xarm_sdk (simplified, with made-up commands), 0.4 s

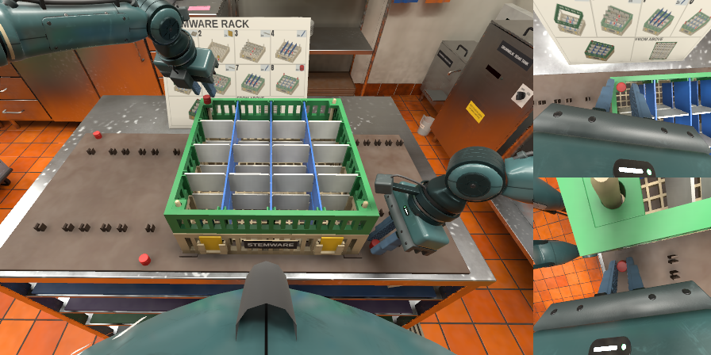R 350 -211 48, 0 34 -94, 100 -1 0, 17. L 673 145 184, 48 -13 -87, -27 -96 0, 28. Base. Head 0 48. Camera 108 0 505, 67 0 -74, 0 -100 0
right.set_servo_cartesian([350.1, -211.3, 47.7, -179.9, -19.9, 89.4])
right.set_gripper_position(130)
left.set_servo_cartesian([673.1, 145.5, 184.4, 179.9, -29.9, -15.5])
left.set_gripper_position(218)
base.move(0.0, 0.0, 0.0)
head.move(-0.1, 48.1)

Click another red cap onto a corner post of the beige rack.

right.set_servo_cartesian([356.8, -213.8, 151.1, -180.1, -19.9, 89.0])
right.set_gripper_position(0)
left.set_servo_cartesian([600.7, 164.9, 193.7, 179.9, -23.7, -15.5])
base.move(-0.2, 0.1, 0.0)
head.move(0.0, 48.0)
